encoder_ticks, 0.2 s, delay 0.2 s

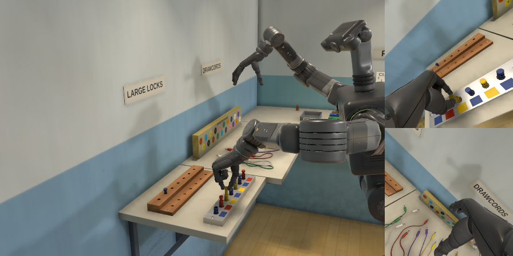R joints 118 60 -63 106 -96 102 -137, 480 -293 325, 0 0 -100, 100 0 0, 96, tips 15 -12 123, 21 106 124, 4 106 125, -13 107 122, -28 104 102. L joints 126 63 -122 127 59 -57 68, 480 234 69, 1 -1 -100, -99 11 -1, 2, tips 15 -34 124, 16 -56 126, 7 -45 62, -10 -42 56, -22 -42 51. Torso joints 178. Base. Camera 266 1295 583, 28 -92 -28, -96 -28 -4
3391,2727,1326,3253,950,3210,493,96,15,-12,123,21,106,124,4,106,125,-13,107,122,-28,104,102,3485,2767,661,3492,2720,1396,2823,2,15,-34,124,16,-56,126,7,-45,62,-10,-42,56,-22,-42,51,178,0,0,2048

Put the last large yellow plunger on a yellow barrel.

3391,2727,1326,3253,950,3210,493,96,15,-12,123,21,106,124,4,106,125,-13,107,122,-28,104,102,3466,2767,657,3494,2692,1405,2836,0,18,-46,120,18,-44,122,7,-45,62,-10,-43,55,-21,-41,51,178,0,0,2048
